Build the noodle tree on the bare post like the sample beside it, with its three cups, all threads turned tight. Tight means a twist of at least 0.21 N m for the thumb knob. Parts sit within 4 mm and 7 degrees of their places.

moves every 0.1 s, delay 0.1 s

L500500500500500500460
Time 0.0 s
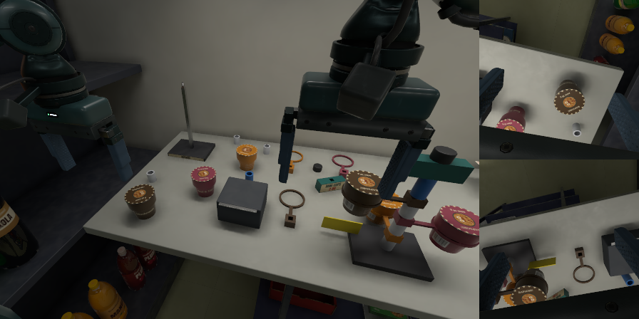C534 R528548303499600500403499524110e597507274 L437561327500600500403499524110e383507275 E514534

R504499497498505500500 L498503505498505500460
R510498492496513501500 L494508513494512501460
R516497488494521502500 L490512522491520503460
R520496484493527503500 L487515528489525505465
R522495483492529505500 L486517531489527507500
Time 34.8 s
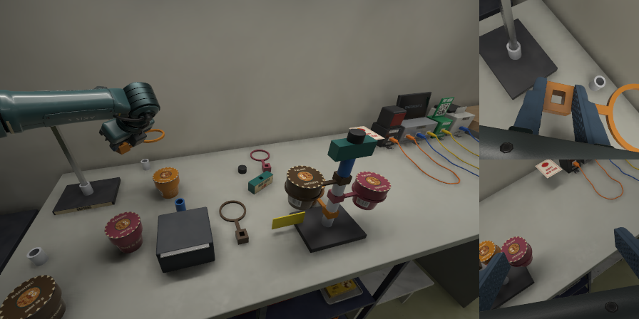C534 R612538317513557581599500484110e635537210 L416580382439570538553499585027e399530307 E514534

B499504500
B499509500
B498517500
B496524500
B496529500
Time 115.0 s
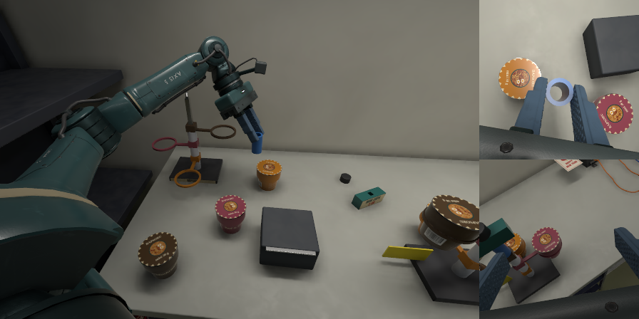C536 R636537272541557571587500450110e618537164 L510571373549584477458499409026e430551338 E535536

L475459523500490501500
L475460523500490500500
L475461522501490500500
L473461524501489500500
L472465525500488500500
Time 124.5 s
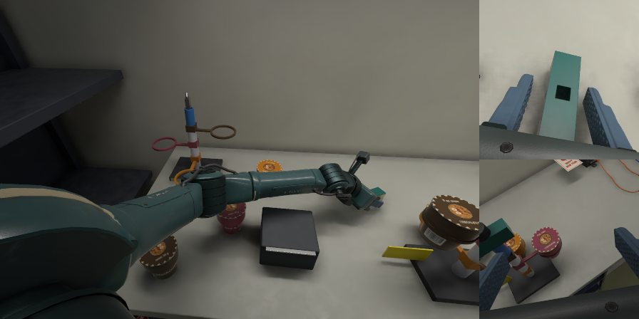C536 R636537272541557571587500450110e618537164 L596621366576558530537500407054e482579329 E535536

hold
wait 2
L500500500
L500500500500499500460
L500500500500499500460
L500500499500500499460
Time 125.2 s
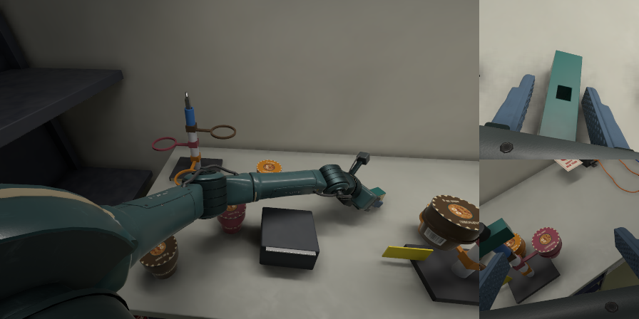C536 R636537272541557571587500450110e618537164 L596621366576558531538500407046e483579329 E535536

L500500500500500499460
L499501500500500500467
L500501500
L499494500
L497482501e494490508
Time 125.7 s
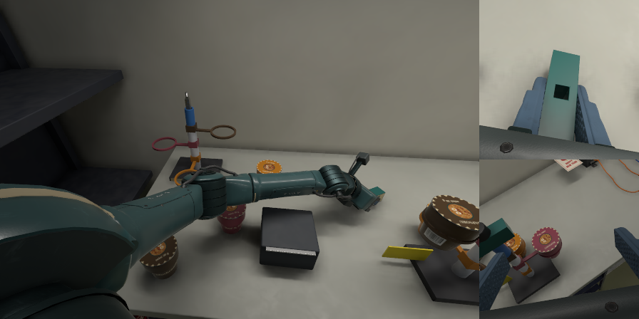C536 R636537272541557571587500450110e618537164 L596621366576557531538500407028e482580329 E535536

L489472503500502500500
L475470506500503500500
L465472509500504500500
L460475510500505500500
L457476511500505500500
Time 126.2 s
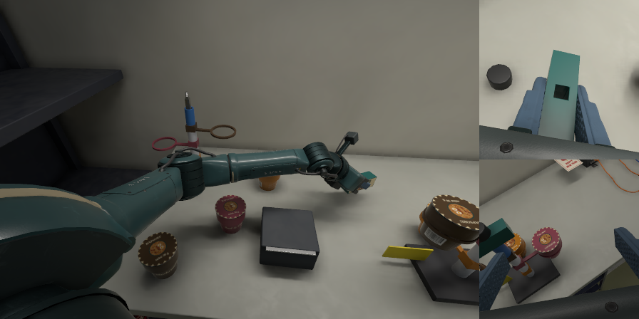C536 R636537272541557571587500450110e619537164 L584606369577557527534500406028e471574335 E535536

L456476512500505500500
L457476511500505500500
L457477511500505500500
L457476512501505500500
L457476512501505500500
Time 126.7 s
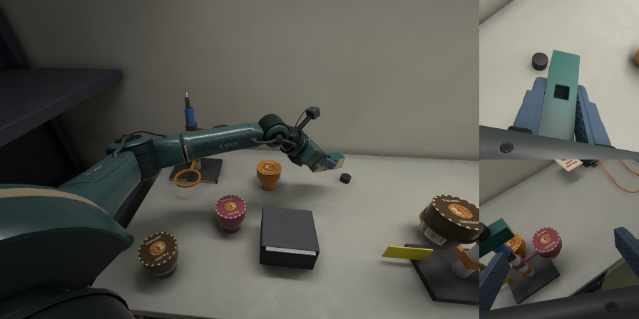C536 R636537272541557571587500450110e618537164 L560593375579557520525500403028e447566339 E535536

L458476511500505500500
L458477511500505500500
L461479510500505500500
L467483509500504500500
L478489506
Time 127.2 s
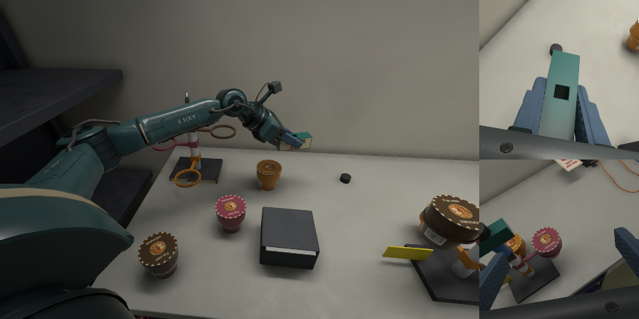C536 R636537272541557571587500450110e619537164 L537581381581557513516500401028e429560337 E535536

L491495503500501500500
hold
hold
hold
R500498500 L500498499e500494501
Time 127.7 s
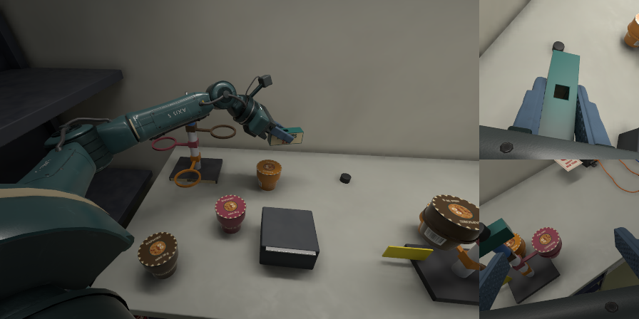C536 R636537272541557571587500450110e618537164 L533579382581557512515500401028e426559335 E535536

R500492500e500492500 L500492499e499489500
R500484500e500484500 L500484500e499483500
R500479500e500480501 L500478500e500480500
R500475500e501479502 L499475501e500479500
R500477500e500478501 L500477500e500479500
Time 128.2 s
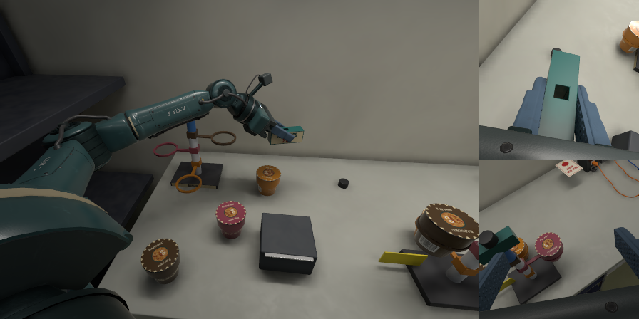C536 R636536272541557571587500450110e619537164 L533578382581557512515500401028e426558336 E535536

R500478500e500479500 L500479500e500479500
R500480500e500481500 L500480500e500480500
R500482500e500481499 L500480500e500480500
R500481500e500480499 L500481500e500480500
R500483500e499480498 L500483500e500481500
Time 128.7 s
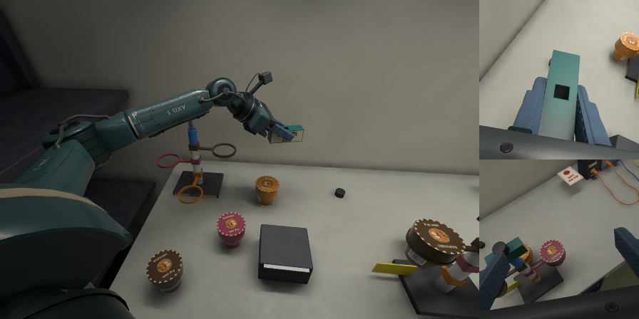C536 R636535272541557571587500450110e619537165 L533577382581557512515500401028e426558336 E535536

R500490500e499486498 L500490500e499485499
hold
hold
R500500500
hold
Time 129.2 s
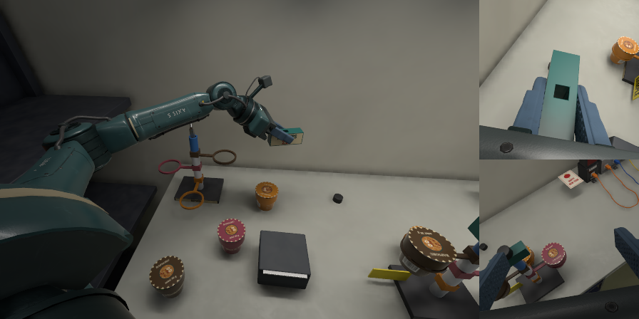C536 R636537272541557571587500450110e618537164 L533579382581557512515500401028e426558335 E535536

hold
L491491505500501500500
L481483510500503500500
L471478515500504500500
L464478518500505500500
L459484519500505500500
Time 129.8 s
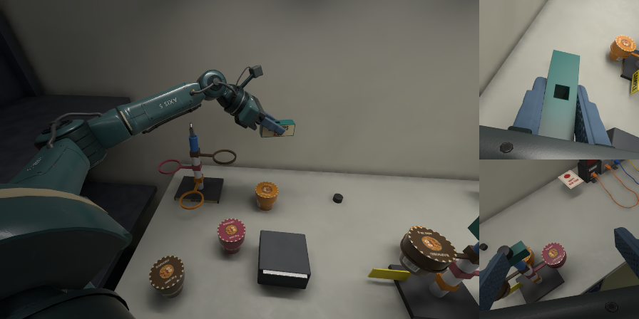C536 R636537272541557571587500450110e619537164 L526573386581557509511500401028e423556335 E535536

L456493517500505500500
L454498516500505500500
L453500514500506500500
L452500511500506500500
L453500509500505500500
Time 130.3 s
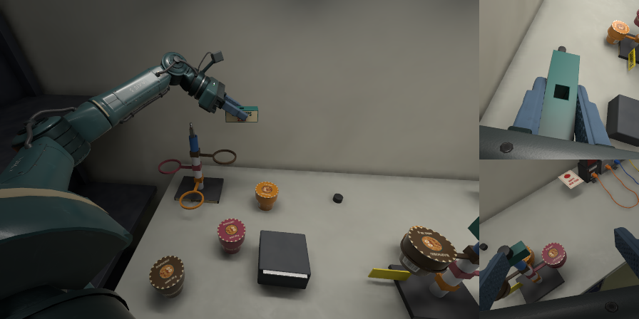C536 R636537272541557571587500450110e619537164 L501569395582557500501500400028e418553332 E535536

L451500507501504500500
L452500506501505500500
L459501504500504501500
L470501502500503501500
L483500501500502500500
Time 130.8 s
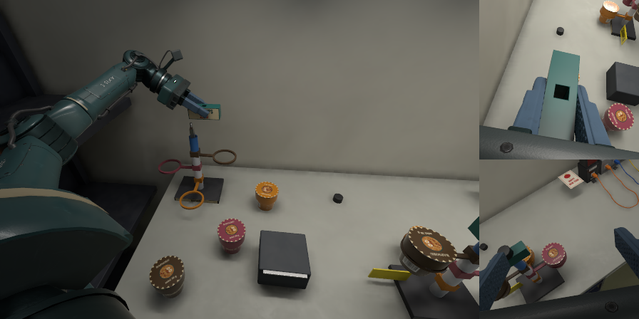C536 R636537272541557571587500450110e619537164 L475569398582557493492500400028e414552330 E535536

hold
hold
hold
hold
hold
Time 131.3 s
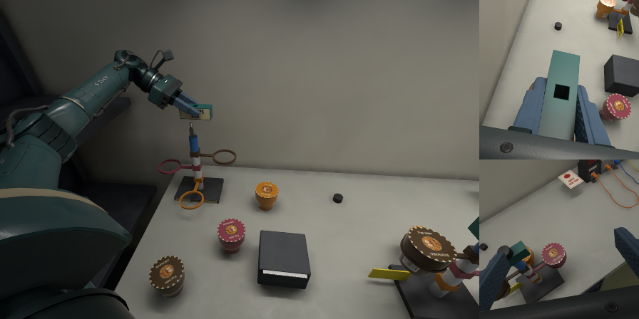C536 R636537272541557571587500450110e619537164 L471569399582557492490500400028e414551330 E535536

L491500494500504500500
L482500486500508500500
L476500482500510500500
L474500481500512501500
L476500482500512501500
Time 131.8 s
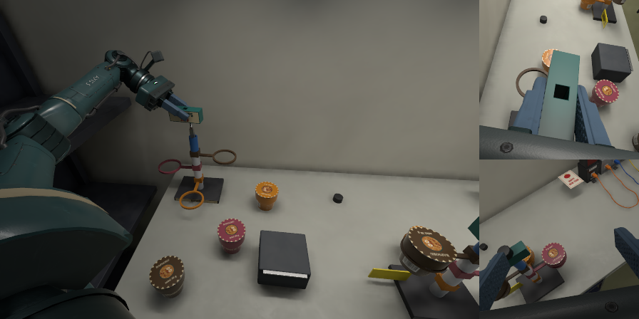C536 R636537272541557571587500450110e619537164 L463569393580557482478500402028e412551329 E535536

L481501484500510500500
L488500491
L496500497
hold
hold
